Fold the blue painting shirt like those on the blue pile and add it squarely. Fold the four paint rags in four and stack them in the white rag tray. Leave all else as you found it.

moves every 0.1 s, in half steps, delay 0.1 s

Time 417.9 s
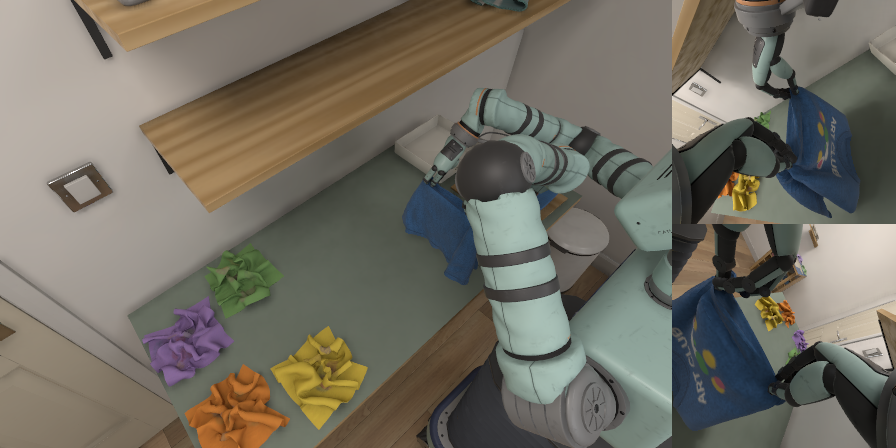C551 R546670417480596520428500431000t517536604i517549606m504548603e633660429 L567670389499600500595501468000t510457602i518457604m504445604e543588337

R497496495502500501500 Le503498500
hold
R500496497 L500498497
hold
hold
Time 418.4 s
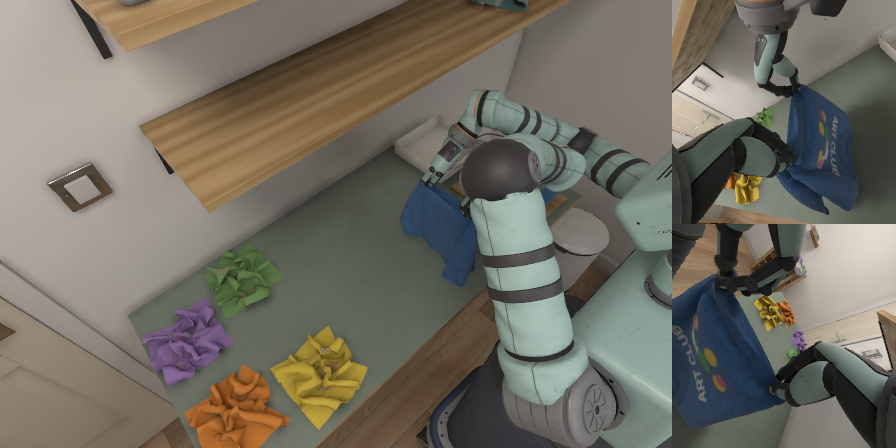C551 R545670416479596521428499430000t517536604i517549606m504548603e632660429 L566670389500600500596500471000t510457602i518457604m504445604e543588337

hold
hold
hold
hold
hold
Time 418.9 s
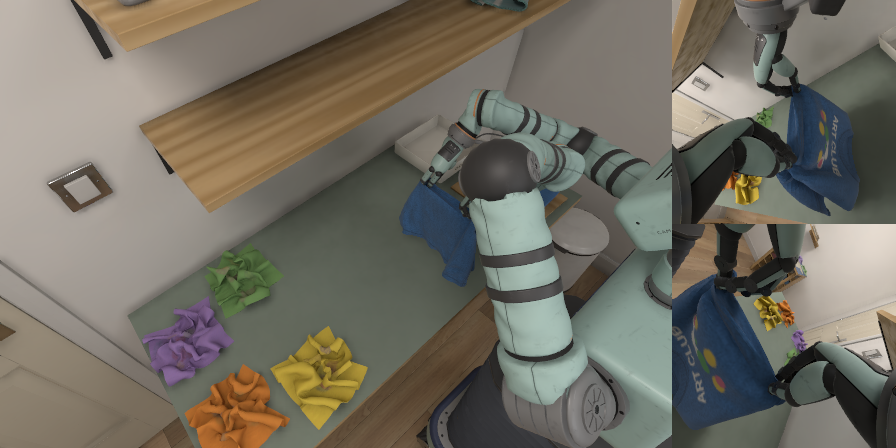C551 R545670416479596520428499430000t517536604i517549606m504548603e632660429 L566670389500600500596500471000t510457602i518457604m504445604e543588337

hold
hold
hold
hold
hold
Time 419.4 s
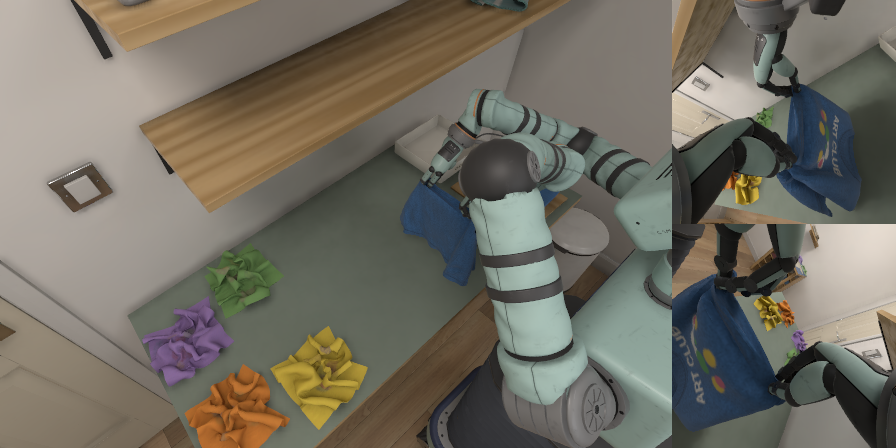C551 R545670416479596520428499430000t517536604i517549606m504548603e632660429 L566670389500600500596500471000t510457602i518457604m504445604e543588337

hold
hold
R492498494502500501500 L494498492500502497500
R485498490 L485498490
R476498485500502503500 L476498485498504496500
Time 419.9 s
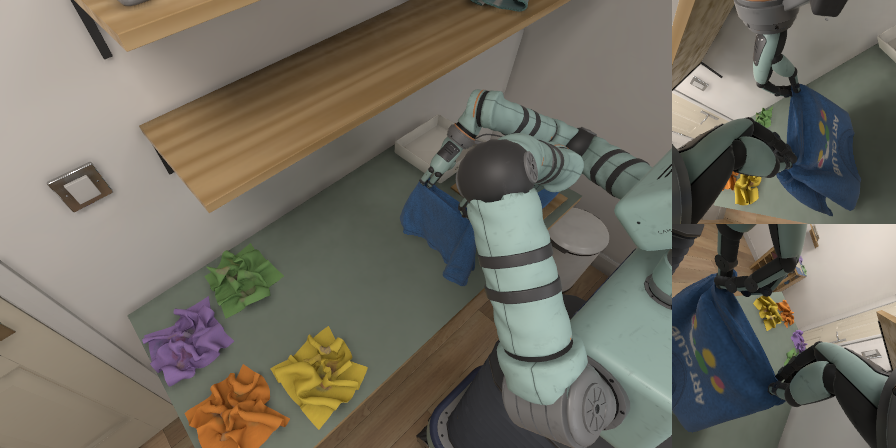C551 R543670416479596521428499430000t517536604i517549606m504548603e631660429 L565670388501600500595499470000t510457602i518457604m504445604e541588336

R470498480502504504500 L467498483498508496500
R464498478502504504500 L461498478498510496500
R461498475500502506500 L460498477497510495500
R461498475500502506500 L458498478497510495500
R461498475500504506500 L458498478497508495500
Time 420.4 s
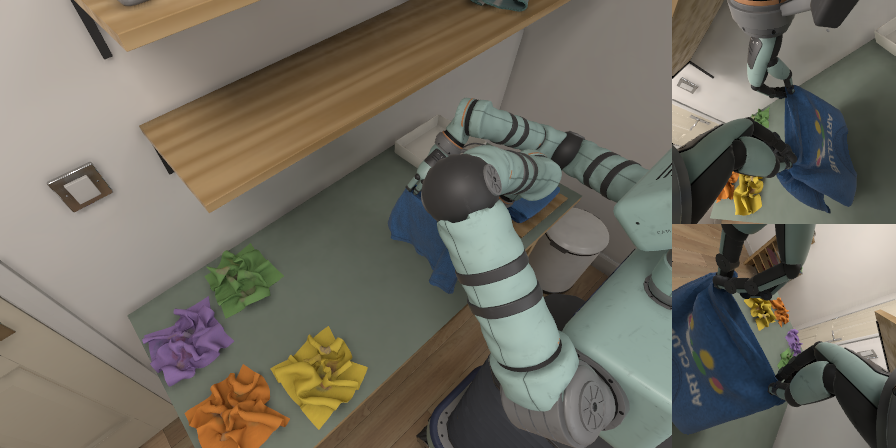C551 R533670410476595522426497432000t517536604i517549606m504548603e623661426 L554670383505600497592494462000t510457602i518457604m504445604e527588330

R461498475502504507500 L460498477497508495500
R462496474502502507500 L461498475497510495500
R463496472499502507500 L461496475498510496500
R465498473499504507500 L462498474498510496500
R465498473500504506500 L465498473497510495500
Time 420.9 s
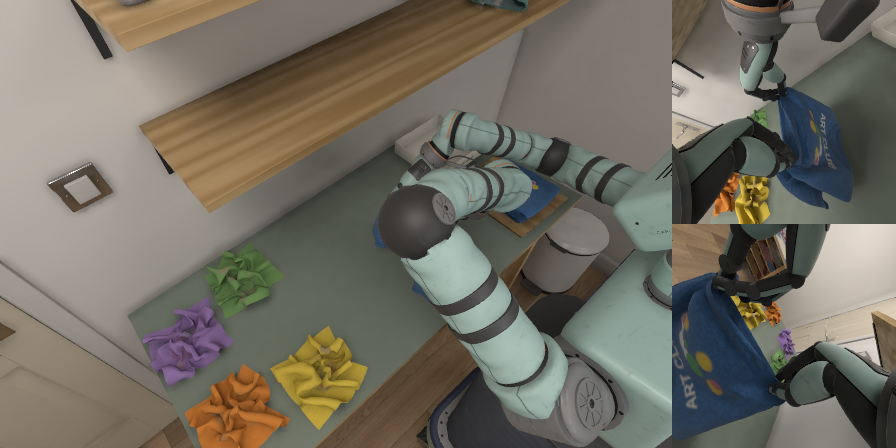C551 R523670403471593522424492435000t517536604i517549606m504548603e615662422 L543670377510599495588489454000t510457602i518457604m504445604e513591319

R465496473500502506500e465508479 L465498473497510495500
R466496472500502506500 L463496472497512497500t506478485i499509495
R468498470500504506500 L465496470498512499500
R468496470499504504500 L466496472500512500500
R466496472498502506500 L466498472499514502500
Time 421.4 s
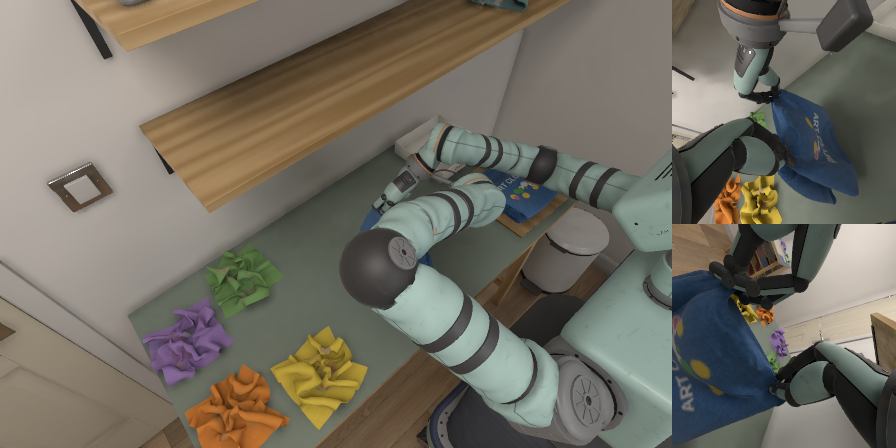C551 R512670396468592523423489437000t517536604i517549606m504548603e607663417 L533670369512599492582485444000t511452600i517463601m503443605e502595306

R466498472498502506500 L466498472497514500500
R466498472499502504500 L466496472498512499500
R466496472500502506500 L466496472500512500500
R468496470500504506500 L466498472500514500500
R469496471498504506500 L466498472498514499500
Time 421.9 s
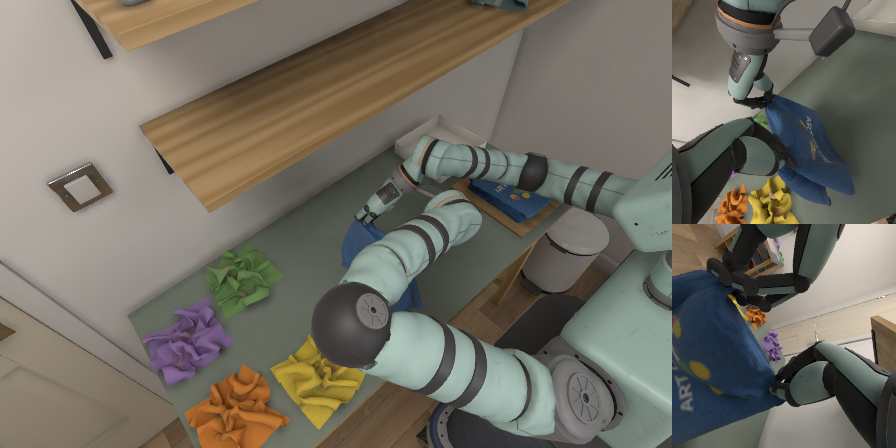C551 R502670388465591523422485439000t517536604i517549606m504548603e599662410 L523670361512599489574484434000t511452600i517463601m503443605e494601291

R468496473e475488479 L468496473498512499500
R468496473499502504500e477478484 L468496473497512500500
R469496471498502506500e477484481 L468496473497514500500
R472496474498502506500 L471496476500512500500
R475496477499502504500 L474496478500510500500
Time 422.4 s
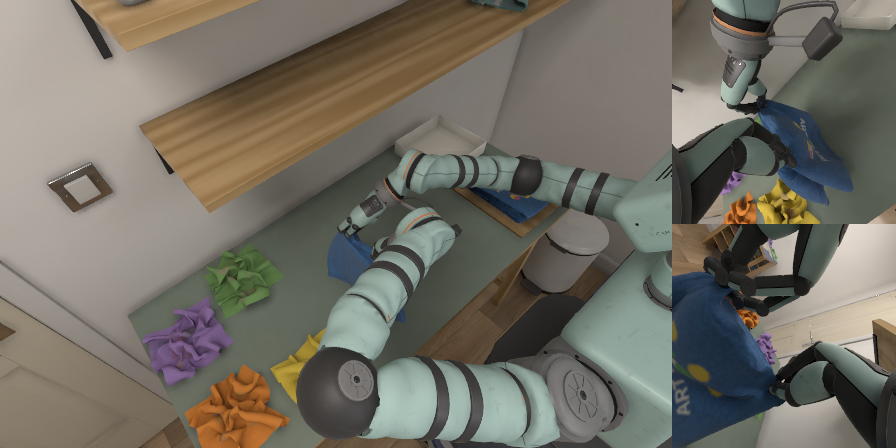C551 R493670380462590521421481441000t517536604i517549606m504548603e593658405 L513670353511599487565483426000t511452600i517463601m503443605e491607276

R482498485499502504500 L481498482498508499500
R489498488 L487496487500506500500
R495496493
L501496498
hold
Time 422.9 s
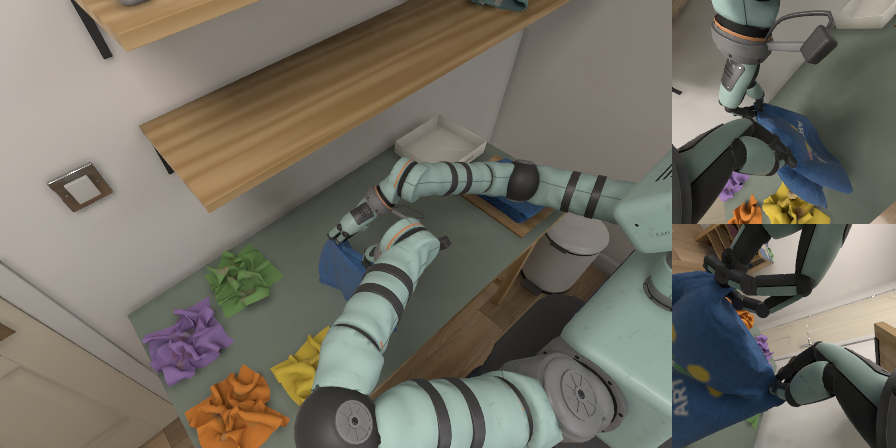C551 R489670377461589521421479442000t517536604i517549606m504548603e590658402 L510670350511598486561483423000t511451600i517463601m503443605e491609270

hold
hold
hold
R506496500 L504496501
R507496501 L506496502
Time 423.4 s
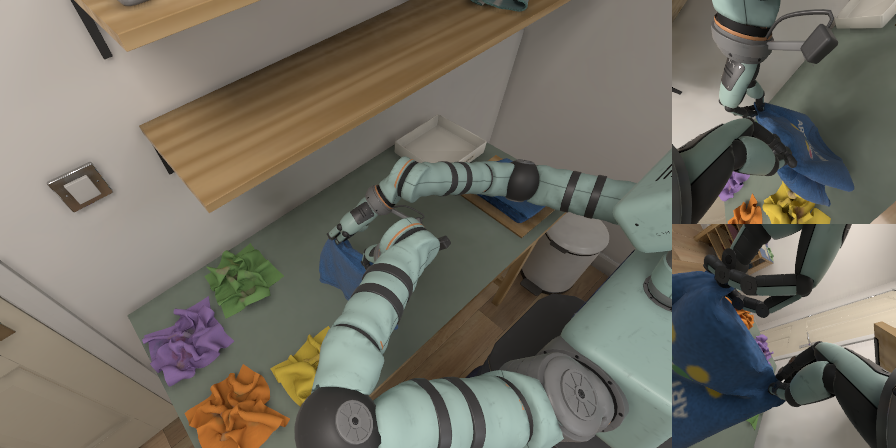C551 R489670377460589521421479442000t517536604i517549606m504548603e590658402 L510670351511598486561483423000t511451600i517463601m503443605e491609270

hold
hold
hold
hold
hold
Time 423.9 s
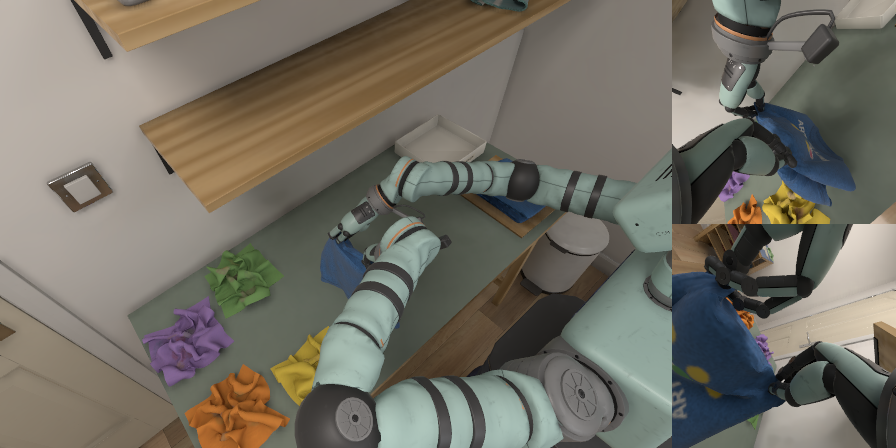C551 R489670377461589521421479442000t517536604i517549606m504548603e591658402 L510670351511598486561483423000t511451600i517463601m503443605e491609270

L506498500
hold
hold
R506498502 L504498501
R510502503 L509502505
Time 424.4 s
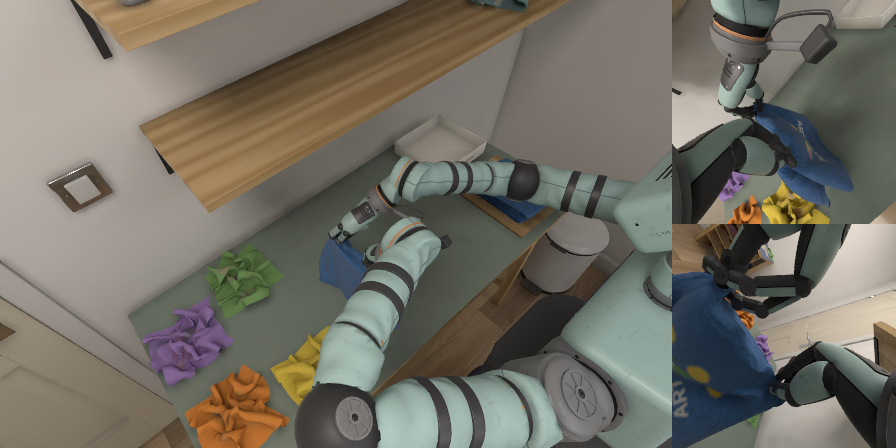C551 R490670378460589521421479442000t517536604i517549606m504548603e591658402 L510670351511598486561483423000t511451600i517463601m503443605e491609271

R515508507498500499500 L516508509499502502500
R519514511497500497500 L521514512497502503500
R523518516497500497500 L522518514497500503500
R524520518497500497500 L526520516497500503500
R526522516497498497500 L527522518497502503500
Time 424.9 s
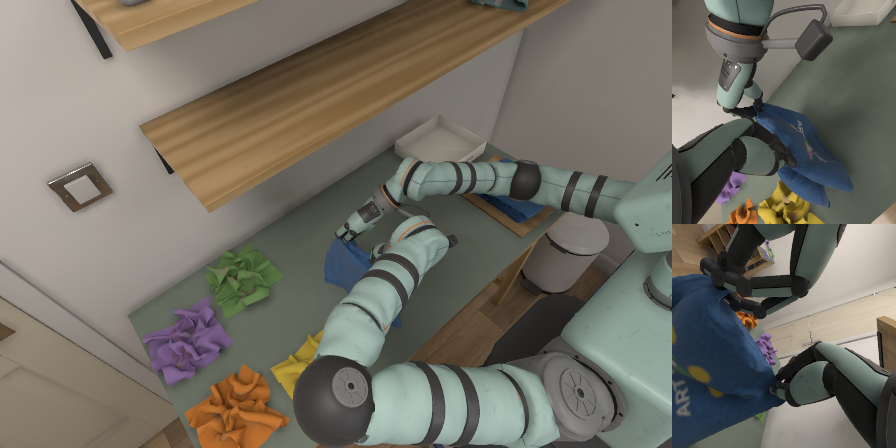C551 R494675381462591519421479442000t517536604i517549606m504548603e595662406 L515675355509598484561482423000t511451600i517463601m503443605e490608280

R527520518496498499500 L526522516497502503500
R527522518496500499500 L526522516497500503500
R526522516497500497500 L526522516499500504500
R526522516497498497500 L527522518499502504500
R526522516497498497500 L527522518499502504500
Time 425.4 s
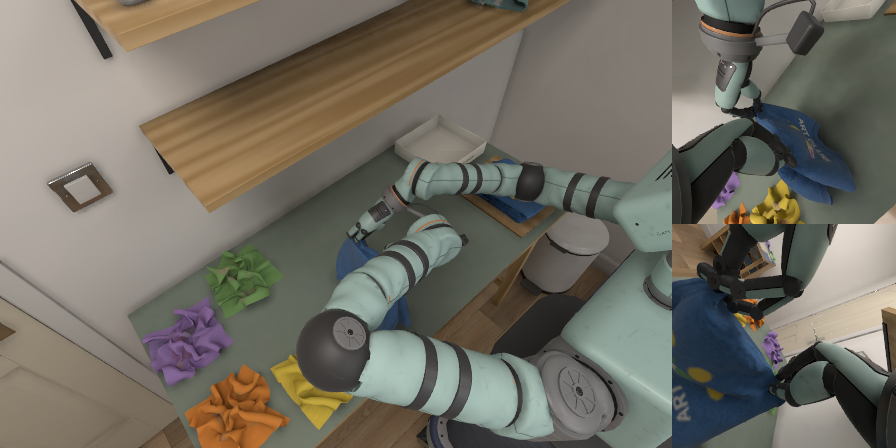C551 R501683386464592516421479442000t517536604i517549606m504548603e601668410 L521682360505598482561483422000t511451600i517463601m503443605e491609293

R524522518494500498500 L526522516502502504500
R526522519 L527522515502504504500
R527522518496498499500 L527522515500504506500
R526522516494498498500 L526522516
R526522516 L527522518500504503500
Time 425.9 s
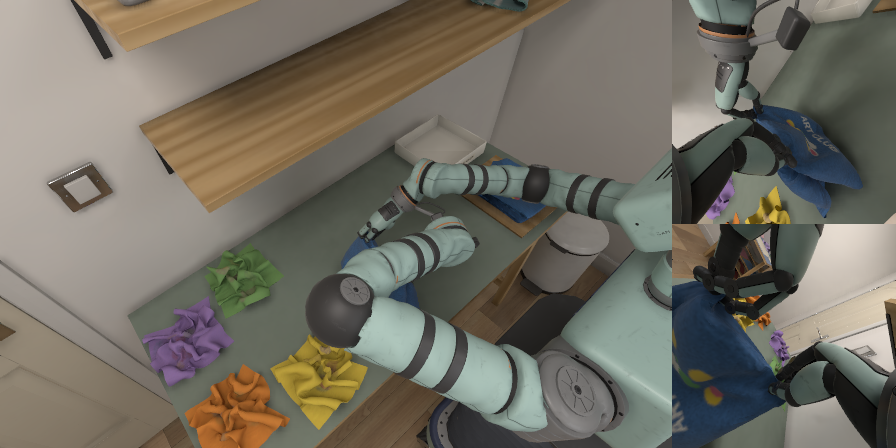C551 R507690391465593511421478442000t517536604i517549606m504548603e608674413 L527690364500598482559485421000t511451600i517463601m503443605e493611306

R526522516497500497500 L526522516502504504500
R524522518496498499500 L526522516502504504500
R523522516496498499500 L526522516500504506500
R526522516496500499500 L527524515500504506500
R526522516494500498500 L527524515
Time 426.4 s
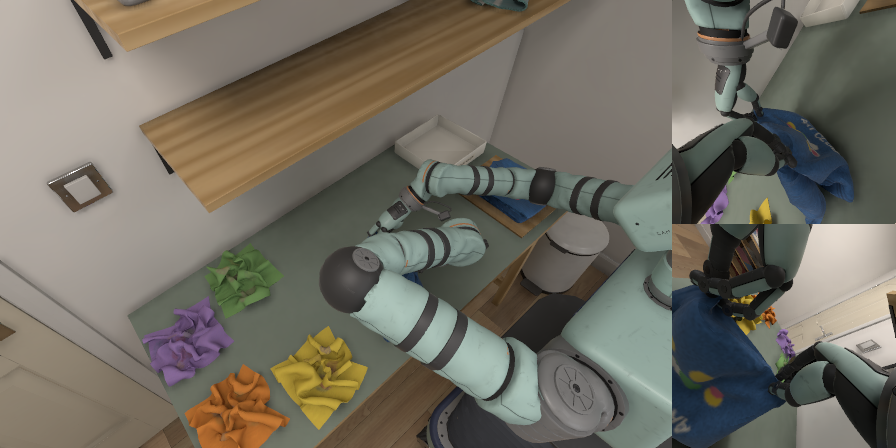C551 R513697396467594507422477443000t517536604i517549606m504548603e615678415 L534697370495598482557488418000t511451600i517463601m503443605e497614319

R523522516 L524522515502502504500
R524524518497498497500 L524522515500504506500
R526522516497498497500 L526522516500504506500
R526522516496500499500 L526522516502504504500
R524522518496500499500 L527522515502504504500
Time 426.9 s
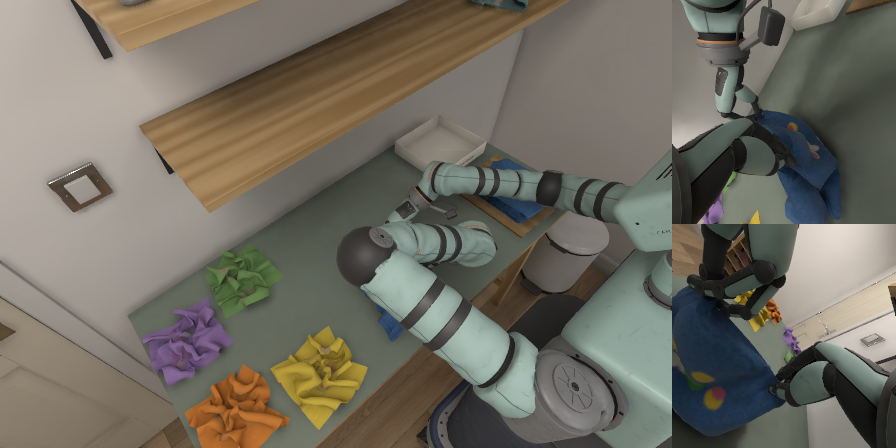C551 R519704401468595503422476443000t517536604i517549606m504548603e621682416 L540704375490598483555491417000t511451600i517463601m503443605e502619330

R524522515496498499500 L525522513502504504500
R524522515496498499500 L524522515502504504500
R523522516497500497500 L524522515502504504500
R523522516497500497500 L526524516502504504500
R526522516 L526524516502506504500
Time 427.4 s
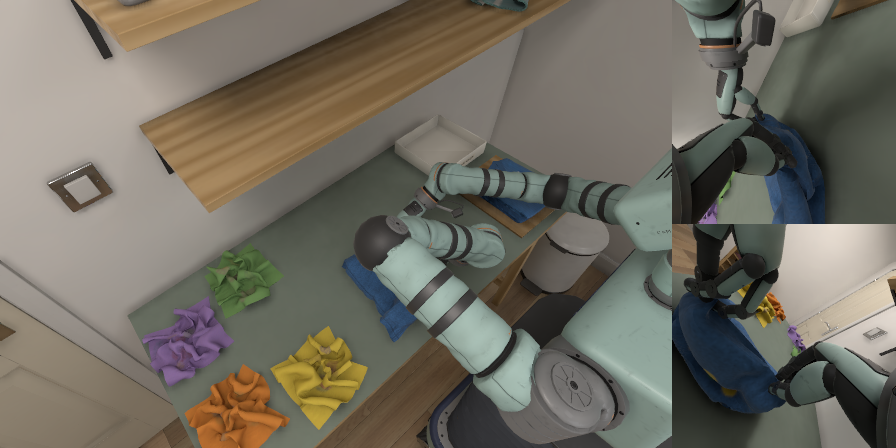C551 R526711406470595499422475443000t517536604i517549606m504548603e627686416 L547711379486598484552494415000t511451600i517463601m503443605e509625340

R526522516497498500500 L524522515500506506500
R524522515496498499500 L524520515500504506500
R524522515 L525522513502504504500
R523522516496500499500 L525522513502504504500
R523522516 L524522515502504504500
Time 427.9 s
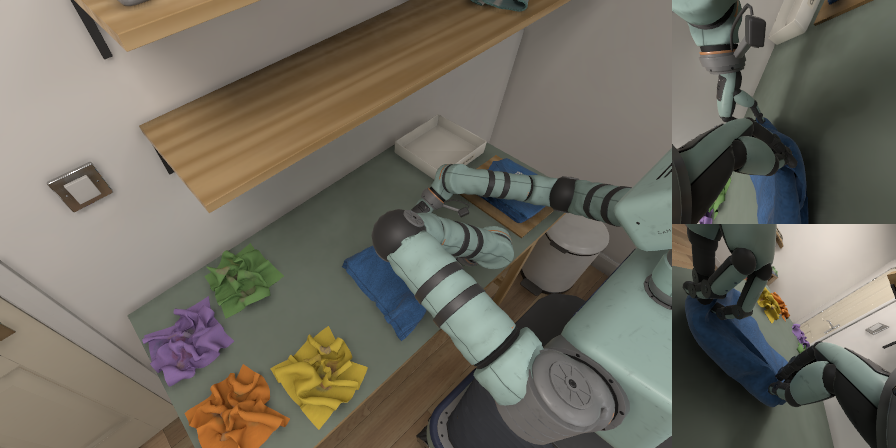C551 R532718411470595496422473443000t517536604i517549606m504548603e633689416 L553718384480597485548496412000t511451600i517463601m503443605e517631347

R524522515497498497500 L523522516502506504500
R521520515 L524520515502506504500
R520518514497500500500 L521518512502504504500
R518514510497500500500 L518514510
R512510507498500499500 L513510506502502501500
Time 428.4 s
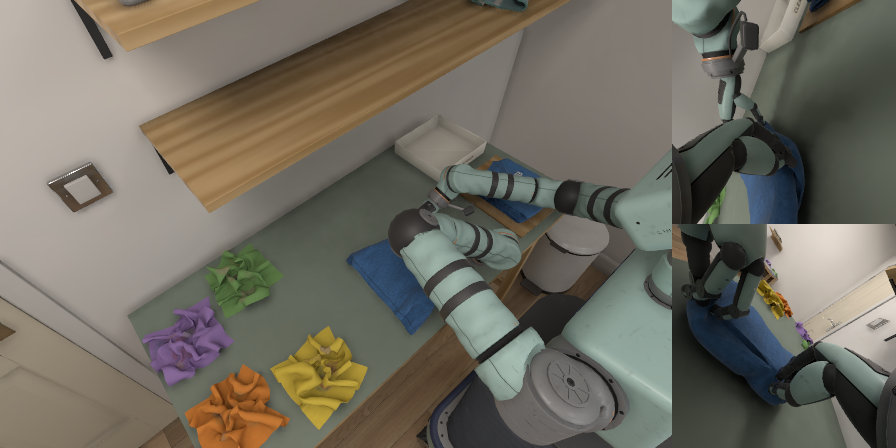C551 R538724415471595493423472443000t517536604i517549606m504548603e637691415 L559724389476596487545499411000t511451600i517463601m503443605e524637352

R507506504 L507504504502502501500
L503500500
hold
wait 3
R498496496 L498498496
hold
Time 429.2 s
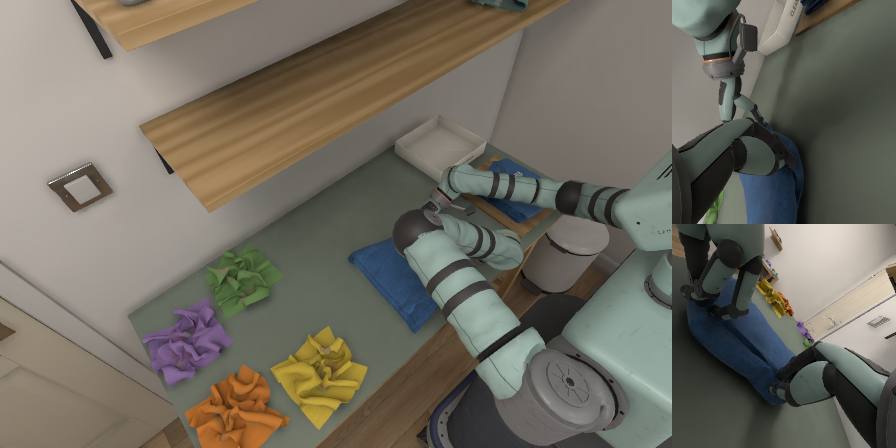C551 R539725416472596492422472443000t517536604i517549606m504548603e638691415 L560725390475596487544500410000t511451600i517463601m503443605e525638352

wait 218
Rm500493497
hold
hold
hold
hold
hold
hold
hold
hold
hold
hold
hold
hold
hold
hold
hold
hold
hold
hold
hold
hold
hold
hold
hold
hold
hold
hold
hold
hold
hold
hold
hold
Rm501493497
hold
hold
hold
hold
hold
hold
hold
hold
hold
R497498495 L497498495
R494498492 L492498494
R491498492 L489498491
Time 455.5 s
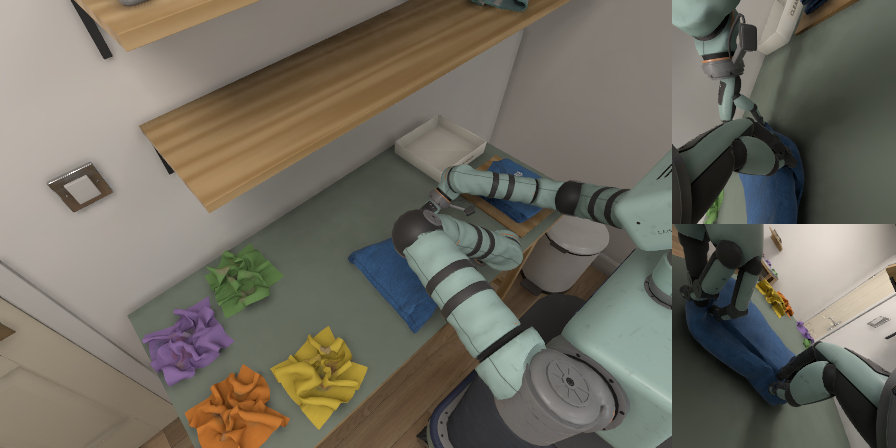C551 R538725416472596492422472443000t517536604i517549606m503547603e637691415 L559725389475596487544500410000t511451600i517463601m503443605e524638352

R488498490 L489500488
R487500487 L487500487
R486500486500500500500 L485498487
R485498487 L485500487
R485498487 L486500486
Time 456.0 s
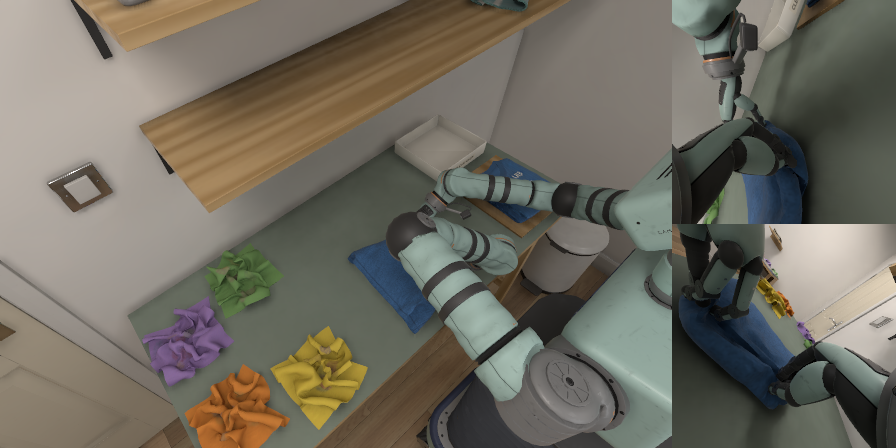C551 R535726413472596492422472443000t517536604i517549606m503547603e634692414 L556726387475596488544500410000t511451600i517463601m503443605e521638350

R486500486 L486500486
R486500486 L485500487
R485500487 L485500487
R485500487 L486500486
R486500486 L486500486
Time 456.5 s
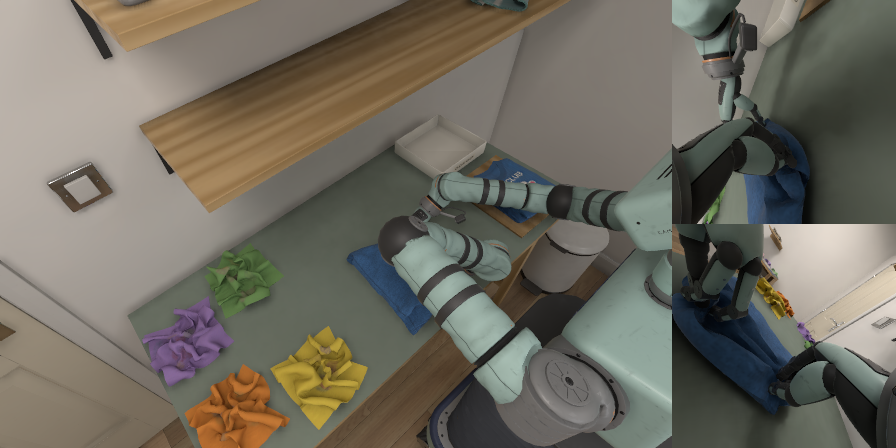C551 R531727410472596492422472443000t517536604i517549606m503547603e630692412 L551727383476596488544500410000t511451600i517463601m503443605e517637348

R486500486 L485500487
R485500487 L485500487
R485500487 L486500486
R486500486 L487500487
R487498487 L488500490
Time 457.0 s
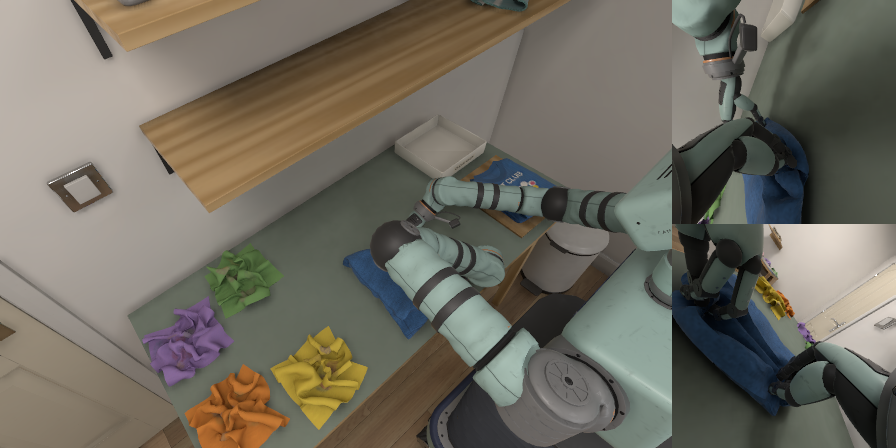C551 R526727407472596492422472443000t517536604i517549606m503547603e626692411 L547727380476596488544500410000t511451600i517463601m503443605e514637345

R492498491 L489500491
R495500493 L494498492
hold
hold
hold
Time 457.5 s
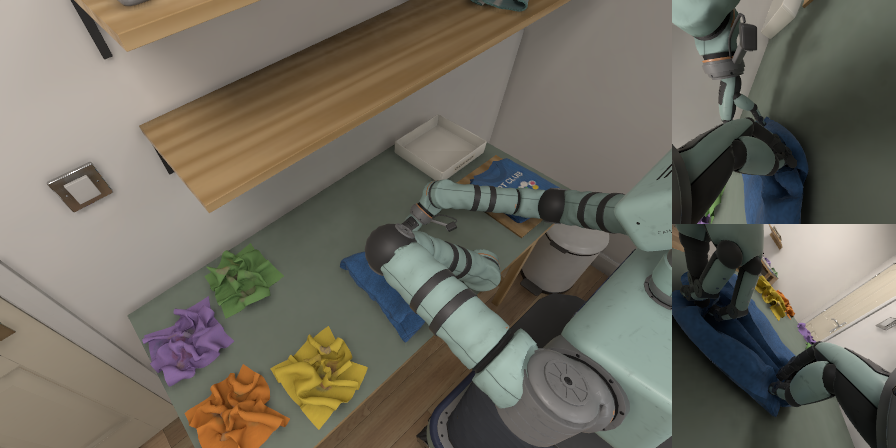C551 R525728405472596492422472443000t517536604i517549606m503547603e625692410 L546727379475596487544500410000t511451600i517463601m503443605e512637344

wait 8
R498490496 L497490497
R494480495502500501500 L495480496501500498500
R492470494504500501500 L494472492501498496500
R492462491504502501500 L489464491500498494500
R491458489504502501500 L488456490500498494500
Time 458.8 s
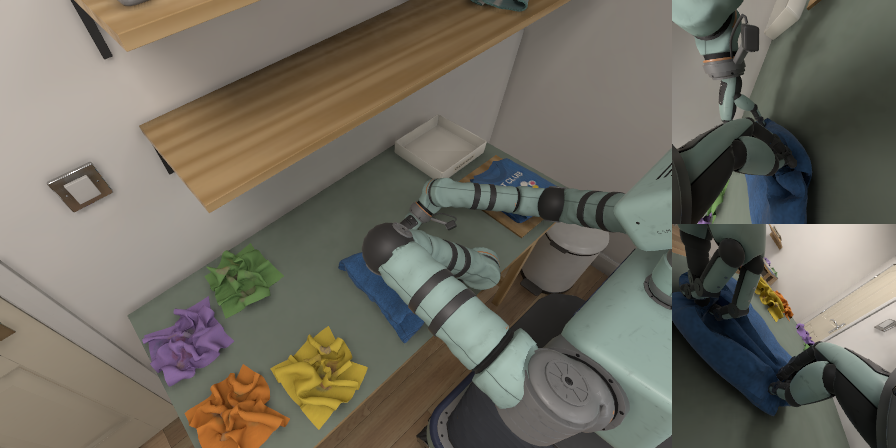C551 R523723404471596494422473443000t517536604i517549606m503547603e624690412 L544723378478597488545499411000t511451600i517463601m503443605e509633341

R487454487506502502500 L488454490500498494500
R486452488506500502500 L485454490500498494500
R486454488504500501500 L485454487500498494500
R485454487506502502500 L485454487500498494500
R484454484506502502500 L485456487500498494500
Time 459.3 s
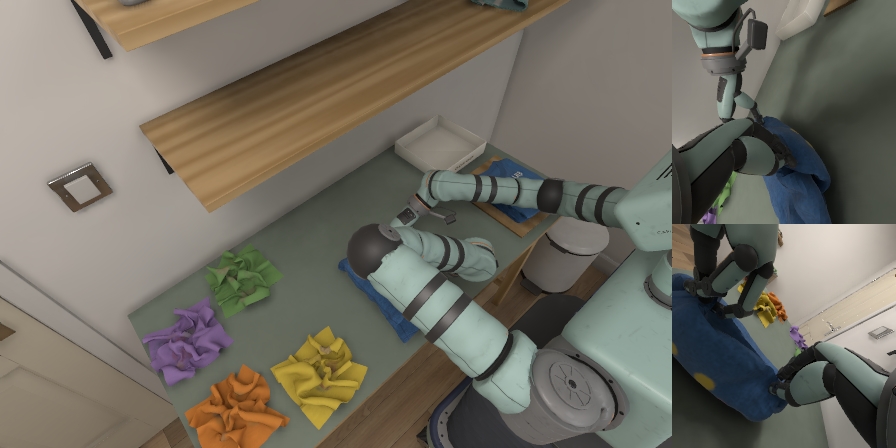C551 R520712402470595499422475443000t517536604i517549606m503547603e621685414 L540711375483598487546496411000t511451600i517463601m503443605e503623333

R484454484506502502500 L483456486500498494500
R484456484 L483456486500498494500
R484456484505500504500 L483456486500498494500
R483456483506502505500 L482456485498500493500
R483456483505502504500 L480456483498500493500
